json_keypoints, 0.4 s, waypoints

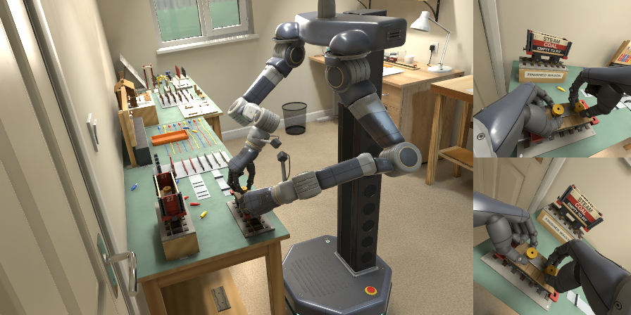R 425 151 95, 0 1 -100, 99 14 0, 15, tips 14 32 124, 24 59 125, 6 64 125, -10 43 56, -22 42 51. L 428 215 81, 2 -78 -63, -100 -1 -2, 9, tips 20 -29 124, 18 -62 124, 6 -43 72, -10 -41 64, -22 -39 58. Base. Camera 693 1175 719, -22 -87 -43, -95 29 -11
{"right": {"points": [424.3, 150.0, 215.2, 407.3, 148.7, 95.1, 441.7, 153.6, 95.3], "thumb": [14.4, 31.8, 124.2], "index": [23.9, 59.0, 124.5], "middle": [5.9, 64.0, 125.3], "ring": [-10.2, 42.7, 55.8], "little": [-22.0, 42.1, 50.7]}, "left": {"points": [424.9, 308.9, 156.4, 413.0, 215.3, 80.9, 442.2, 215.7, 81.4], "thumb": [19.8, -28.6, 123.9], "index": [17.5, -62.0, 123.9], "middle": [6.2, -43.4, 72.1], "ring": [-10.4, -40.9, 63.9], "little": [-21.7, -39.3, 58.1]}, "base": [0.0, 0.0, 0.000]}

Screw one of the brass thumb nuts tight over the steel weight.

{"right": {"points": [426.5, 148.5, 214.9, 416.8, 149.4, 94.9, 436.8, 148.7, 94.9], "thumb": [21.9, 57.2, 115.0], "index": [21.9, 49.7, 121.0], "middle": [5.4, 50.6, 119.8], "ring": [-10.6, 42.6, 55.6], "little": [-21.6, 42.1, 50.6]}, "left": {"points": [425.2, 307.7, 145.0, 409.1, 215.6, 67.8, 442.9, 216.0, 67.8], "thumb": [14.8, -26.1, 124.4], "index": [14.8, -67.0, 125.4], "middle": [6.2, -43.4, 72.2], "little": [-21.4, -39.3, 58.2]}, "base": [0.0, -0.2, 0.000]}
